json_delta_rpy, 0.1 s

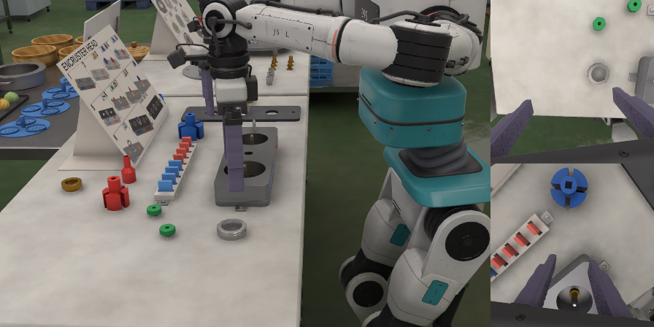R 463 -162 107, 0 1 -100, -87 -50 0, 52. L 461 350 173, 1 0 -100, 0 -100 0, 128. Base. Camera 503 1374 633, -6 -91 -41, -100 8 -4

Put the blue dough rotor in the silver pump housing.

{"right": {"position": {"x": 17.6, "y": -19.7, "z": 0.3}, "rotation": {"roll": 0.0, "pitch": 0.0, "yaw": -0.2}}}
